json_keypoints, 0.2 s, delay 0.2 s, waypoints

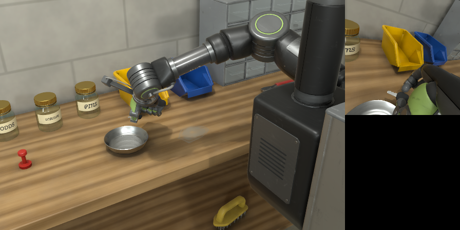R 529 116 57, 25 21 -94, 66 -75 1, 8, tips 18 33 98, 21 63 97, 6 51 63, -12 47 57, -25 45 52. Camera -329 476 575, 77 -42 -49, -49 -87 -2
{"arm": {"points": [499.0, 90.1, 169.9, 520.2, 126.3, 56.6, 538.7, 105.2, 56.8], "thumb": [17.9, 32.7, 98.0], "index": [21.5, 63.3, 97.0], "middle": [6.3, 50.5, 62.7], "ring": [-12.0, 47.3, 56.9], "little": [-25.4, 44.8, 52.0]}}

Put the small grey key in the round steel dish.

{"arm": {"points": [500.3, 117.6, 172.1, 509.0, 150.8, 56.7, 526.0, 140.3, 56.7], "thumb": [18.6, 37.0, 95.6], "index": [21.5, 59.2, 94.9], "middle": [6.3, 50.6, 62.6], "ring": [-12.0, 46.4, 57.4], "little": [-25.3, 44.8, 52.0]}}
